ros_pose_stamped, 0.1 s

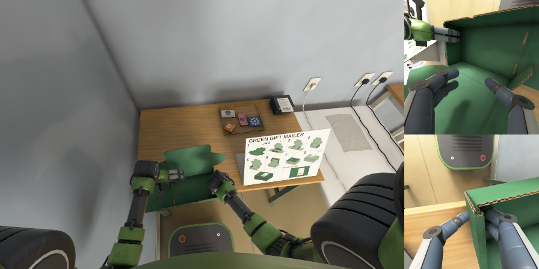R 336 -112 33, 8 22 -97, -5 97 22, 4, tips 0 -11 144, 12 9 146, -12 11 147. L 388 85 147, 15 -64 -76, -3 76 -64, 46, tips 0 32 146, 12 -31 146, -12 -31 147. Base. Camera 99 -7 1023, 51 -5 -86, -10 -99 0
right_pose: {position: {x: 0.3360, y: -0.1118, z: 0.0330}, orientation: {x: -0.021, y: 0.993, z: 0.110, w: 0.041}}
right_gripper: {position: 0.0037}
right_thumb: {thumb_x: 0.0000, thumb_y: -0.0108, thumb_z: 0.1443}
right_index: {index_x: 0.0115, index_y: 0.0094, index_z: 0.1459}
right_middle: {middle_x: -0.0115, middle_y: 0.0106, middle_z: 0.1465}
left_pose: {position: {x: 0.3880, y: 0.0849, z: 0.1470}, orientation: {x: -0.037, y: 0.937, z: -0.342, w: 0.064}}
left_gripper: {position: 0.0462}
left_thumb: {thumb_x: 0.0000, thumb_y: 0.0325, thumb_z: 0.1456}
left_index: {index_x: 0.0115, index_y: -0.0307, index_z: 0.1461}
left_middle: {middle_x: -0.0115, middle_y: -0.0310, middle_z: 0.1467}
base: {forward: 0.0000, left: 0.0000, turn_left: 0.000}

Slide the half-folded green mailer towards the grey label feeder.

right_pose: {position: {x: 0.3363, y: -0.1133, z: 0.0336}, orientation: {x: -0.018, y: 0.993, z: 0.110, w: 0.042}}
right_gripper: {position: 0.0000}
right_thumb: {thumb_x: 0.0000, thumb_y: 0.0063, thumb_z: 0.1365}
right_index: {index_x: 0.0115, index_y: -0.0066, index_z: 0.1384}
right_middle: {middle_x: -0.0115, middle_y: -0.0062, middle_z: 0.1390}
left_pose: {position: {x: 0.3881, y: 0.0849, z: 0.1469}, orientation: {x: -0.037, y: 0.937, z: -0.341, w: 0.064}}
left_gripper: {position: 0.0461}
left_thumb: {thumb_x: 0.0000, thumb_y: 0.0324, thumb_z: 0.1456}
left_index: {index_x: 0.0115, index_y: -0.0311, index_z: 0.1461}
left_middle: {middle_x: -0.0115, middle_y: -0.0311, middle_z: 0.1467}
base: {forward: 0.0000, left: 0.0001, turn_left: 0.000}
